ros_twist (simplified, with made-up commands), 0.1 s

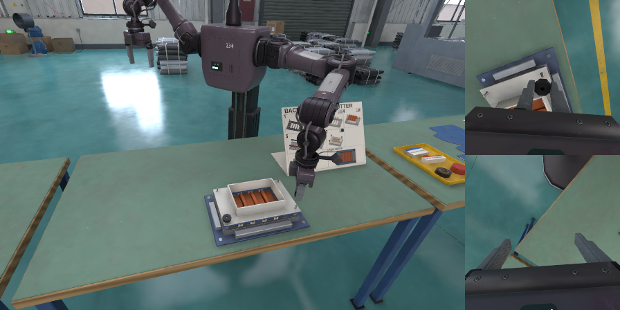R 344 -293 1213, 0 0 -100, 0 100 0, 110. L 474 504 925, 0 1 -100, 94 34 0, 26. Base. Camera 1105 598 1449, -74 -41 -54, -50 87 3

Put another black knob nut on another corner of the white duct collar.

right_twist: {linear: {x: 0.000, y: 0.000, z: 0.000}, angular: {x: 0.00, y: 0.00, z: 0.00}}
right_gripper: {position: 0.110}
left_twist: {linear: {x: 0.001, y: 0.000, z: -0.035}, angular: {x: 0.00, y: 0.00, z: 0.00}}
left_gripper: {position: 0.000}
cmd_vel: {linear: {x: 0.000, y: 0.000}, angular: {z: 0.00}}
